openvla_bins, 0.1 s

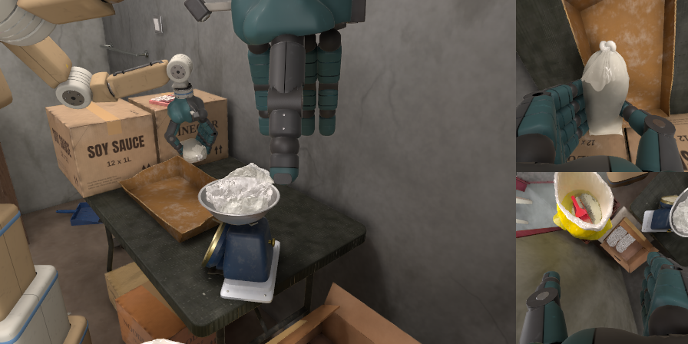R 40 -44 441, 4 94 34, 16 -34 92, 156, tips 0 -96 181, 43 93 184, 14 93 184, -14 93 184, -43 93 184. L -226 -91 1263, 4 84 54, -89 28 -37, 48, tips 0 38 179, 43 -36 183, 14 -36 183, -14 -36 183, -43 -36 183. Camera 1392, 1 -91 -41

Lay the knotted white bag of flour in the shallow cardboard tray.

128 128 128 128 128 128 255 128 128 128 128 128 128 128 128 128 128 128 128 128 128 128 119 143 124 128 119 124 55 128 128 128 128 128 128 128 128 128 128 128 128 128 128 128
